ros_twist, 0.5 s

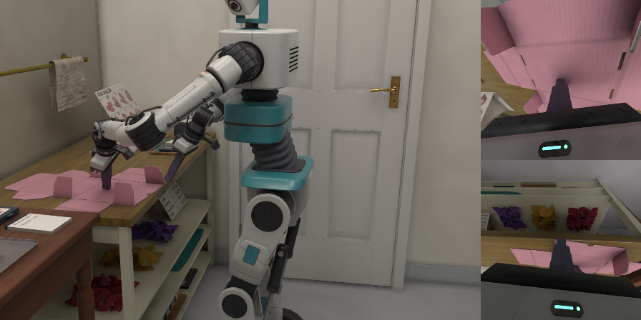R 351 26 37, 50 -2 -86, 5 100 1, 0. L 545 110 18, 28 -41 -87, 5 91 -41, 0. Base. Camera -332 1634 577, 25 -93 -26, -97 -26 1

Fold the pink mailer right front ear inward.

right_twist: {linear: {x: 0.042, y: -0.027, z: 0.024}, angular: {x: 0.00, y: 0.00, z: 0.00}}
right_gripper: {position: 0.000}
left_twist: {linear: {x: 0.000, y: 0.000, z: 0.000}, angular: {x: 0.00, y: 0.00, z: 0.00}}
left_gripper: {position: 0.000}
cmd_vel: {linear: {x: 0.000, y: 0.000}, angular: {z: 0.000}}
